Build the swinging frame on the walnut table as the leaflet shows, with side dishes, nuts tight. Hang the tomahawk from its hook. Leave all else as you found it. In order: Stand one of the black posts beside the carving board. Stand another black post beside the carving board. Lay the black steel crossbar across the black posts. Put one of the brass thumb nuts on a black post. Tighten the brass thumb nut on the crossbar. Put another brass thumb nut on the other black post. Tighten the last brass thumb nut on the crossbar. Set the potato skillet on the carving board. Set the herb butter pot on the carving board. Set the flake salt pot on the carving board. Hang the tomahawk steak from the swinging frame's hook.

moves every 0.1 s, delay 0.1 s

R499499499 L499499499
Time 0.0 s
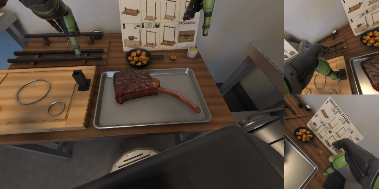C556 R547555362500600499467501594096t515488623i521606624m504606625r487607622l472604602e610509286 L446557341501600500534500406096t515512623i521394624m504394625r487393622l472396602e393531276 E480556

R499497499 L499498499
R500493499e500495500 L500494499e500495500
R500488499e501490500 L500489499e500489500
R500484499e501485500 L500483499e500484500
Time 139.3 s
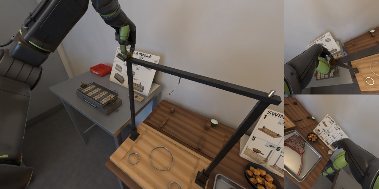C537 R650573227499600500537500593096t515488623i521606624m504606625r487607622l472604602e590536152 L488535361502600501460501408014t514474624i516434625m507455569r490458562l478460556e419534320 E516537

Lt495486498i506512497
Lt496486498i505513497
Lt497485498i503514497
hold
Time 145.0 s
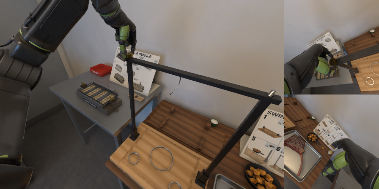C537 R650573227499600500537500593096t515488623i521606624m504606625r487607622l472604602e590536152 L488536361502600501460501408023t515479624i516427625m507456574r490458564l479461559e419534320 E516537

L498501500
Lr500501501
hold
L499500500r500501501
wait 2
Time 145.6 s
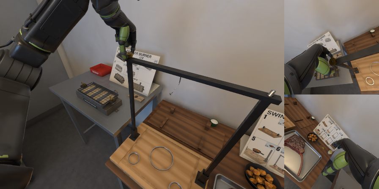C537 R650573227499600500537500593096t515488623i521606624m504606625r487607622l472604602e590536152 L488536361502600501460501408024t515480624i515426625m507456575r490460566l478461560e419535320 E516537

L499500499
L498501499
hold
L498500500
L499500500
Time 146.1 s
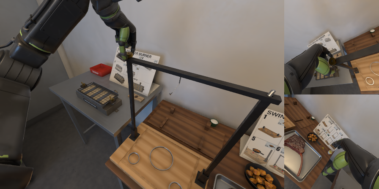C537 R650573227499600500537500593096t515488623i521606624m504606625r487607622l472604602e590536152 L487537361502600501460501408024t515480624i515426625m507456575r490460566l478461560e419535320 E516537

hold
L499500500
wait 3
L498498500
L498497500
L499497500
L499497500
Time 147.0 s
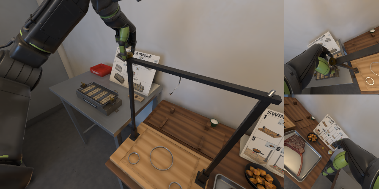C537 R650573227499600500537500593096t515488623i521606624m504606625r487607622l472604602e590536152 L488536361502600501460501408024t515480624i515426625m507456575r490460566l478461560e419535320 E516537

hold
hold
hold
Lt500495500i500504500
hold
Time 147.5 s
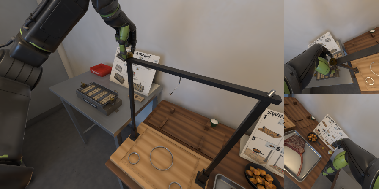C537 R650573227499600500537500593096t515488623i521606624m504606625r487607622l472604602e590536152 L488536361502600501460501408022t515479624i515427625m507456575r490460566l478461560e419535320 E516537

Lt500495500i500504500
Lt500496500i500505500
Lt500496500
Lt500499500i500502500
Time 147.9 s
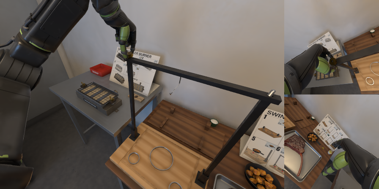C537 R650573227499600500537500593096t515488623i521606624m504606625r487607622l472604602e590536152 L488536361502600501460501408016t515474625i515432626m507456575r490460566l478461560e419535320 E516537

Lt500496499i500504499m500500499r500500499
Lt501491498i501509498m500500497r500500497l501500497
Lt501487497i502512497
Lm500500497r500500497
Lt501487497i502513497m500500497r500500497l501500497
Lm500500497
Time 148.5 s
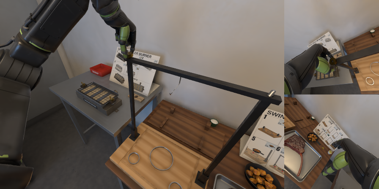C537 R650573227499600500537500593096t515488623i521606624m504606625r487607622l472604602e590536152 L488536361502600501460501408013t515473624i515433625m507456570r490460562l479461556e419535320 E516537

Lm500500497r500500497
Lm500500497r500499497l500500498
hold
Lm500500497r500499497l500499498
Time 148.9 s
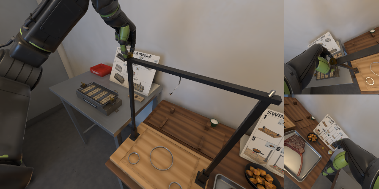C537 R650573227499600500537500593096t515488623i521606624m504606625r487607622l472604602e590536152 L488536361502600501460501408013t515473624i515433625m507456567r490459559l479461553e419535320 E516537

hold
Lm500500497r500499498
Lm500499498l500499499
hold
L499499499500504500500m500499499r499499499
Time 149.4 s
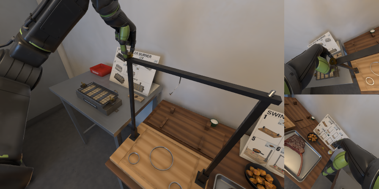C537 R650573227499600500537500593096t515488623i521606624m504606625r487607622l472604602e590536152 L488536361502600501460501408014t515473624i515433625m507455563r490458557l478459551e419535320 E516537

L499499499500509500500
L498499500500513500500
L498499500500515500500
L499499500500516500500
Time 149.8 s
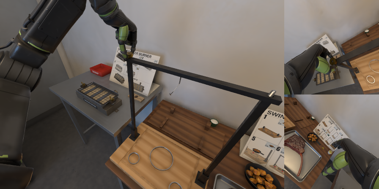C537 R650573227499600500537500593096t515488623i521606624m504606625r487607622l472604602e590536152 L487536361501600500445501416014t517473625i515433625m507455563r490458556l478459551e419536320 E516537

L499499499500515499500
L499499499500515499500
L499499500501515500500t497488496r500499500
L499499500501515500500
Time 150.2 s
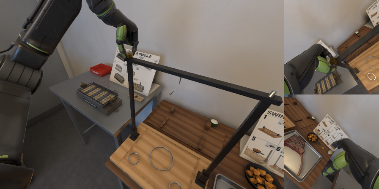C537 R650573227499600500537500593096t515488623i521606624m504606625r487607622l472604602e590536152 L487536361502600501428502431013t519472624i515433625m507455563r490458556l478459551e418538321 E516537

L499499499500515500500t494489496i502513496
L499499499500516500500
L499499499500516500500
L499499500500515500500
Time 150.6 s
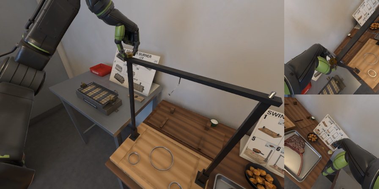C537 R650573227499600500537500593096t515488623i521606624m504606625r487607622l472604602e590536152 L488536361502600501414502449013t519472624i515433625m507455563r490457556l478459551e419540321 E516537

L498499500500515500500
L498499499500515500500
L498499500500512500500
hold
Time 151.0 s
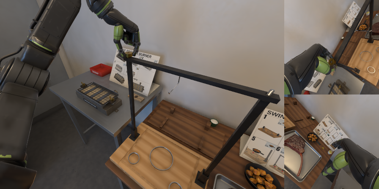C537 R650573227499600500537500593096t515488623i521606624m504606625r487607622l472604602e590536152 L488536361502600501406502467012t517471624i515434625m507455563r490457556l478459551e422540323 E516537

hold
hold
Lt497495499i501506499e514513507
Lt500501500i500501500
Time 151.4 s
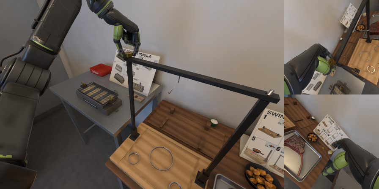C537 R650573227499600500537500593096t515488623i521606624m504606625r487607622l472604602e590536152 L487536361502600501405502468012t517471624i515434625m507455563r490457556l478459551e424542324 E516537

L499499500t500502500i500498500
Lt500503500i500497500
L498499499500501500500
hold
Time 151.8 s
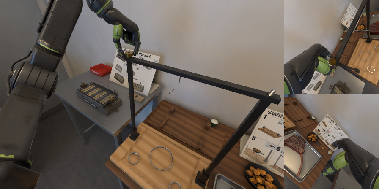C537 R649573227499600500537500593096t515488623i521606624m504606625r487607622l472604602e590536152 L487535361502600501405502468017t517474624i515430625m507455563r490457556l478459551e425543324 E516537

hold
hold
Lm500500501r500500501l500500501
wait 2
L499492500
L499486500e502487498
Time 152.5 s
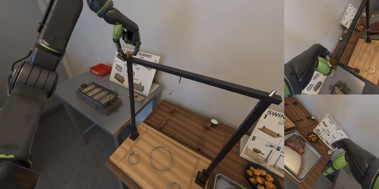C537 R650573227499600500537500593096t515488623i521606624m504606625r487607622l472604602e590536152 L487535361502600500405502469017t517475624i515430625m507455563r490457557l478459552e426542324 E516537

L498488499
L498495499t499502500i500499500m500501504r500502503l501502502
L498499500m500500506r500502504l501501504
Lt498502500i500499500m500500506r500500504l500500503
